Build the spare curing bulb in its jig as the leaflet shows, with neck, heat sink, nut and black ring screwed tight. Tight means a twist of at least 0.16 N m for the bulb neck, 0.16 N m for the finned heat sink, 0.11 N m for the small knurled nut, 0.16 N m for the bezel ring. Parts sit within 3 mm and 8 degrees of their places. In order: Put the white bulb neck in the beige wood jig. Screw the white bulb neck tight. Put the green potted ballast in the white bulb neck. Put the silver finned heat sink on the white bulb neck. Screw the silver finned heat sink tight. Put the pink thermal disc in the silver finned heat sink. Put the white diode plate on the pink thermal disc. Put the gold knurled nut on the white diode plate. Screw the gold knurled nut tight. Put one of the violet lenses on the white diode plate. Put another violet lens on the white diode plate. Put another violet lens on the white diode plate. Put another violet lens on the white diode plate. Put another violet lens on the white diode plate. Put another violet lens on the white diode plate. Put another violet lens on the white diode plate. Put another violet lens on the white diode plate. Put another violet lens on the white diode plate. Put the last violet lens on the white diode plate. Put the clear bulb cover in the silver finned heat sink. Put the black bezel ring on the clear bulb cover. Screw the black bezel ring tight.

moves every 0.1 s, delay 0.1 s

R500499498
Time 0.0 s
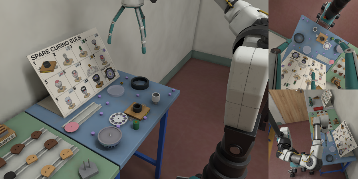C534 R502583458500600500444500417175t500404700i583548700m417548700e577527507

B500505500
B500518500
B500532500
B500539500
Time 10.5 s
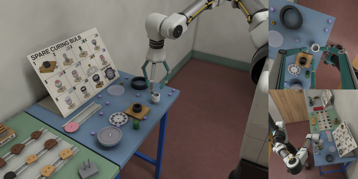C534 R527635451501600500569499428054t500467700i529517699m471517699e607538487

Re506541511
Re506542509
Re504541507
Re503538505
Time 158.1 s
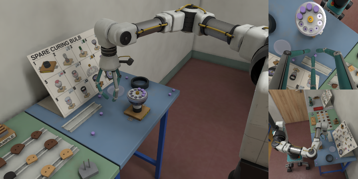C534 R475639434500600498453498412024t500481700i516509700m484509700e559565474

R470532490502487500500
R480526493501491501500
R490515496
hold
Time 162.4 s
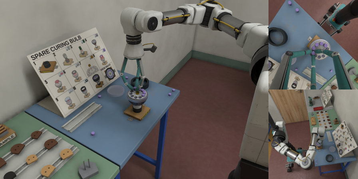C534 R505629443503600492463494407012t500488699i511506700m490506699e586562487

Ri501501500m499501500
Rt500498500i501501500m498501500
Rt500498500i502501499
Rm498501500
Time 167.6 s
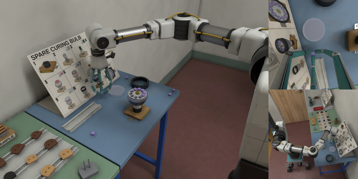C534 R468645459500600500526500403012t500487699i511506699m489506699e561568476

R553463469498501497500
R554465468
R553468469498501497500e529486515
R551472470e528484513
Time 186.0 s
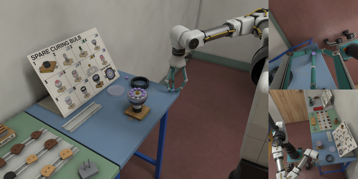C534 R555656478500600500504500400012t500489700i512506700m489507700e646571487

Rt500503498i496498498m504497498
hold
R500497499
R498489496m504498498
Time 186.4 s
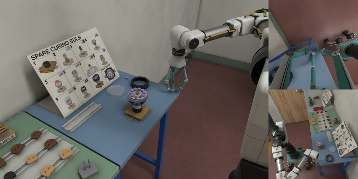C534 R555656477500600500504500400012t500489699i511506699m489506700e646571487

R493479492
R483470481
R472464471501500500500e467492508
R463462462e453490510
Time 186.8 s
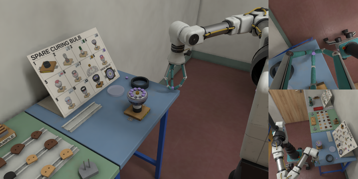C534 R549646471500600501504501400012t500489699i511506699m489507699e640569488

R458462457501500499500e444489510
R457465455501500499500e440489508
R456467454e436488504
R456469454502500500500
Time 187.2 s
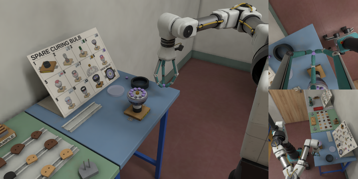C534 R534634456501600502504502400012t500489699i511506699m489507699e619565492

R455469453
R454472452501500500500
R454475452501500499500
R454481452e434486482
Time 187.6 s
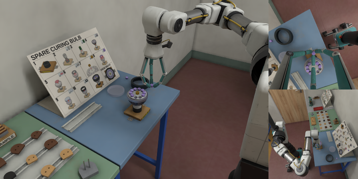C534 R519625443501600504504504400012t500489699i511506699m489507699e594560489

R456488454501500500500e439489479
R466501464e456497483
R478511475
R490512488
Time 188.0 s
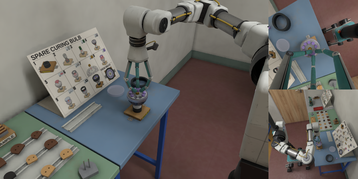C534 R506625429502600505504505400012t500489699i511506699m489507699e576558483

hold
hold
hold
R500502500499500500500
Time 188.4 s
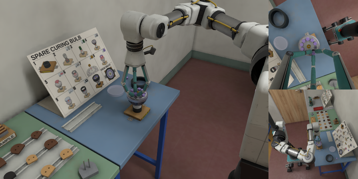C534 R505626429502600504504504400012t500489699i511506699m489507699e575559483

R500505500498500499500
R500508501
R500509500498500499500
R500507500
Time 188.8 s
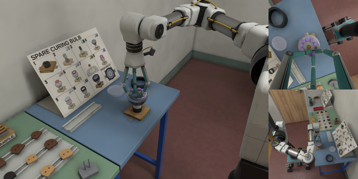C534 R505629429503600502504502400012t500489699i511506699m489507699e576561483

R500504499t500502500i497498499m503499499
Rt500501500i499499500m501500500
R501499499t500499500i500501500m499500500
Rt500498500i501501500m498501501
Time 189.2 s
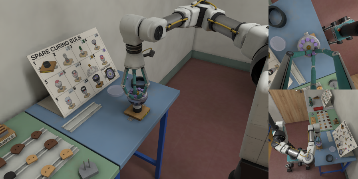C534 R505630429503600502504501400012t500488700i512506700m489507699e576561484

Rt500498500i502501500
R500499498t500498500i502501500m498501501
Rm497501500
Ri500500499
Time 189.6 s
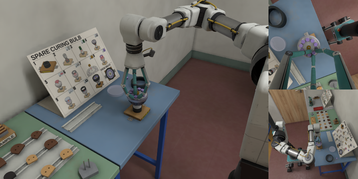C534 R505630429503600502504501400016t500486699i514508700m489507699e576561483

R500498499i499500500m497502500
R500490500
R500481505500499500500t500497500i502501501m497502501
R497480519500497500500t500496500i503502500
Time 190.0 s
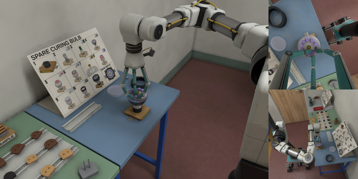C534 R505627430503600502504501400019t500485699i513508700m485509699e576560483

R494487536500495500500
R492499551500494500500t500498500m499500500
R491507559500493501500e524507510
R491514562500492501500e523509509
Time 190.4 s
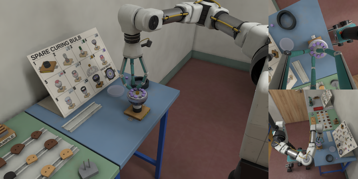C534 R502626448502600501512501401025t500481699i516510699m484510700e582560486

R491517563500492501500e519510507
R491520562500492501500e514512505
R490521561500493501500e511512504
R491523560500493501500
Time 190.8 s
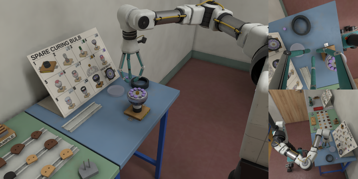C534 R500632468502600500520500402025t500481699i516510699m483510700e588564488

R490523560501493501500
R491524560501492501500
R491524559501492501500
R491524558500492501500
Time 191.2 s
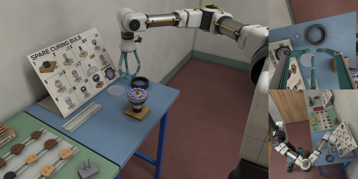C534 R496642492501600500530499405025t500481699i516510699m483510700e588568488

R492523554501493501500
R493519545501495501500e489507495
R495514533501496502500
R497507518
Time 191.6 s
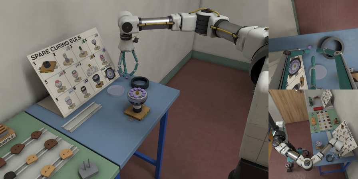C534 R494648506501600499536499407025t500481699i516510699m483510700e584571487

R499503507501499501500
hold
hold
hold
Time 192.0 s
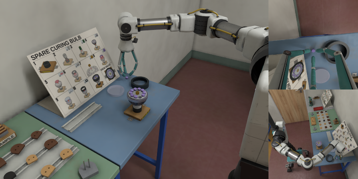C534 R494650508500600500537500407025t500481699i516510699m483510700e584571486

R501504499
R500509500
R500514499
R500514499t500503500i498499500m503498500
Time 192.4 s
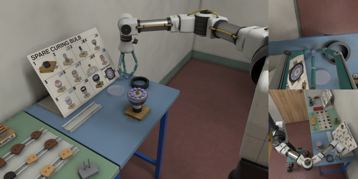C534 R493652509500600500537500407025t500481699i516510699m483510700e583573486

R501510498t500505500i496497500m505497500
R501505498t500505500
Rt500505500i496497500m505497500
Rt500505500i496498500m505497500
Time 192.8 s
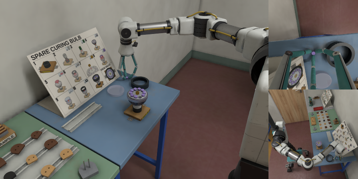C534 R494656509500600500537500407014t500487699i512507699m489507700e583574486

R500499499t500505500i496498500m505497500
Rt500503499i496498499m504497498
Ri496498498m504497497
R500498498
R501492495t500502499m504498498
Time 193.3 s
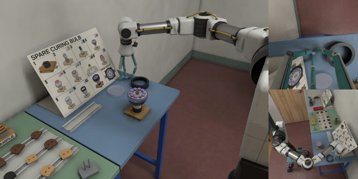C534 R493656509500600500537500407012t500488700i511506700m490506700e583574486

R502485489
R506477477501500500500
R509473463
R512470450502500501500e518487507
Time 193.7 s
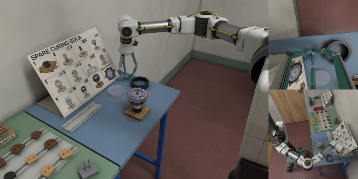C534 R495650502500600501537501407012t500488699i511506699m490506699e586572487

R513468442502501501500
R514468438502501501500
R514468436502501500500
R514470435
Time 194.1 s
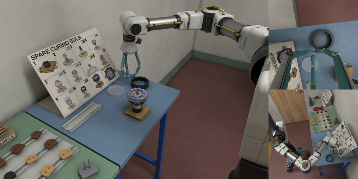C534 R498640485498600504536504407012t500488699i511506699m490506699e592567489

R514471435501500500500
R514472435501500500500e497487499
R515473435502501500500e491485497
R515475434502501500500
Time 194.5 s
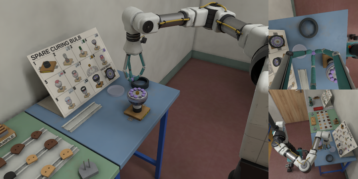C534 R503631463497600506536507407012t500488699i511506699m490506699e590563489

R515478433502501501500
R514482434
R514489437501500501500
R511500451501500500500
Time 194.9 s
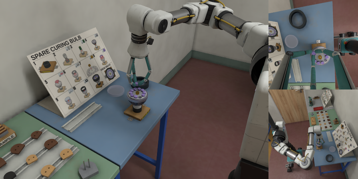C534 R507623440496600509535510407012t500488699i511506699m490506699e583559486

R508509467
R504510483
Ri497497499m504499499
hold
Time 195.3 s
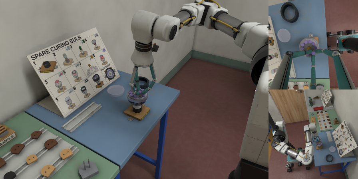C534 R510626429496599510535511407012t500488699i511506699m490506699e579560485

hold
hold
R501505499501500500500
R501509498503500499500
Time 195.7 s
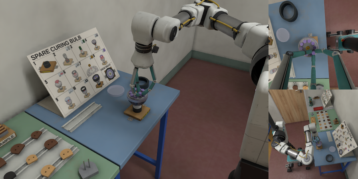C534 R510626429496599510535510407012t500488699i512506700m490506699e579560485

R501510498
R500506499i497499499m502498499
R500503499t500501500i499500500m501499500
Rt500499500i501500500m499500500
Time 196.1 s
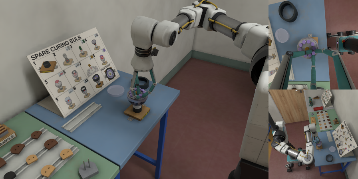C534 R510629429497599512535512407012t500488699i512506700m490506699e577561484

Rt500498500i502500500m499501500
Rt500498500i502501500m498502500
Rt500498500i502501500m498502500
Ri502501500m498502500
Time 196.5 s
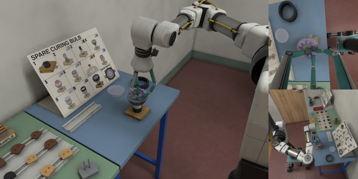C534 R510629429497599512535512407015t500486700i513506699m489507699e577562484

Rm498502501
Ri502501501m498502501
Ri502501501m497502501
Ri502501501
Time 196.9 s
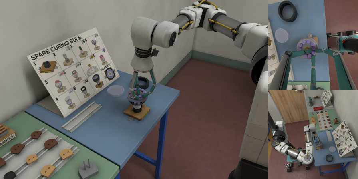C534 R510629429497599512535512407017t500485699i514507699m488508699e577562484

hold
hold
R499490500e503492501
R497480504500499500500i503502501
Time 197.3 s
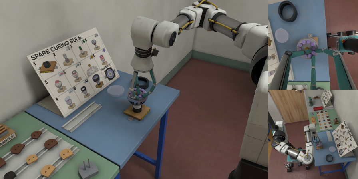C534 R510629429497599512535512407018t500485699i514507700m487508699e577561484

R488478518499495500500i500501500
R479486532498490499500t500497500i501501500m498500500
R471501545497486498500t500491500i505503499m494503500
R466512551497484497500t500486500i510506500m489506500
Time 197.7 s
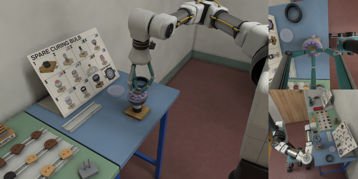C534 R504624439497600510544510411026t500481700i517509700m484510700e580559485

R465520553497484498500t500484500i513508500m486508500
R466525552497484498500t500483500i515509500m485509500e499514500
R467529551497484499500t500483500i515509500m485509500
R468531550497484499500t500483500i515509500m485509500
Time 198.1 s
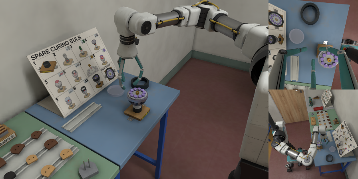C534 R494631455499600505558504419062t500462700i532518700m468519700e579564485

R469534547498485500500t500484500i515509500m485508500
R471535544498486500500
R478532533499489500500
R485527523499493500500
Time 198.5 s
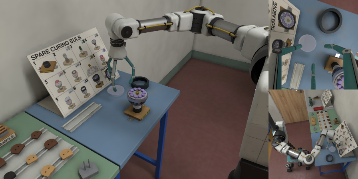C534 R483643472500600500572500431099t500444700i549528700m452528700e574570483

R492516511
R497507504
R499500500501499501500
hold
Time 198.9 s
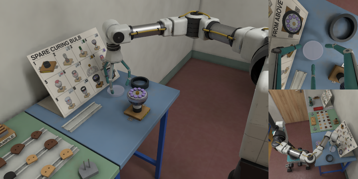C534 R480649476500600500575499434101t500443700i549528700m451528700e572572482

R501499498
hold
R501500498
R500504499
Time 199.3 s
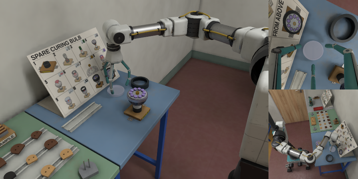C534 R480649476500600500575500434101t500443700i549528700m451528700e572572482

R500510499
R500515499e498505499
R500515499t500502500i498499500m502499500
R500511499t500505500i496498500m504498500
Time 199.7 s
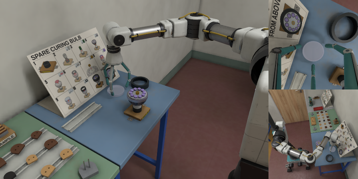C534 R480653476500600500575500434101t500443700i549528700m451528700e572574482

hold
Rt500505500i496498500m504498500
Rt500505500i496498500m504498500
Rt500505500i496498500m504498500
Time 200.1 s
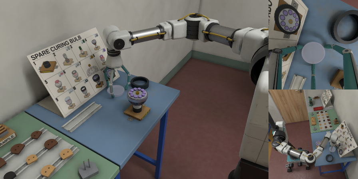C534 R480655476500600500575500434090t500449700i545526700m455526700e572575482

Rt500505500i496497500m504498500
Rt500501500i499499500m501499500
R500497498t500502499i496498499m504497499
R501488498
R501475497t500503500
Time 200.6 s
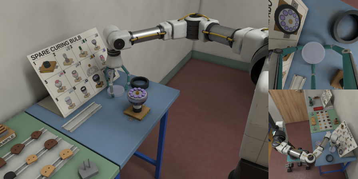C534 R480654476500600500575500434086t500451699i543525699m457525699e572574482

R504457493500498500500i497498500m503499500
R509446487500496500500
R516441477500493500500e511474506
R522445468500491500500e515475507
